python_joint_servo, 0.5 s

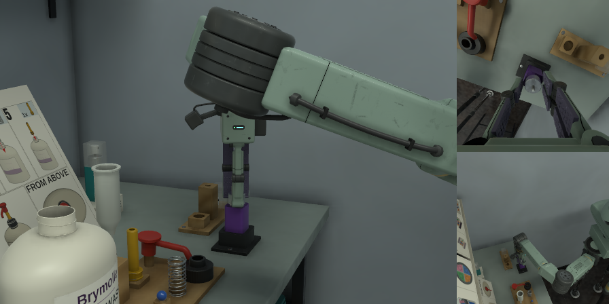R joints -39 110 87 111 70 86 -99, 654 -151 97, 0 0 -100, 45 -89 0, 36. Torso joints 591. Base. Camera 261 782 425, 39 -89 -25, -92 -40 0
arm.servo_j([-0.672, 1.925, 1.510, 1.931, 1.216, 1.499, -1.722])
arm.gripper.move(0.036)
torso.move(0.591)
base.move(0.000, 0.000, 0.000)

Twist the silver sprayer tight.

arm.servo_j([-0.672, 1.925, 1.511, 1.931, 1.217, 1.499, -1.721])
arm.gripper.move(0.022)
